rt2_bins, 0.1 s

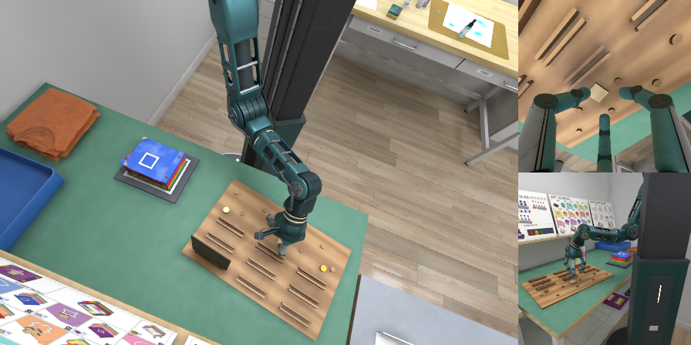R -22 431 64, -5 -1 -100, -43 -90 3, 50, tips 0 -33 152, 29 17 152, -28 16 153. Base. Camera 215 558 863, -25 -39 -89, -95 26 15

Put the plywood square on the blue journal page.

0 124 131 125 127 126 135 169 128 128 128 128 128 128 128 128 128 128 128 128
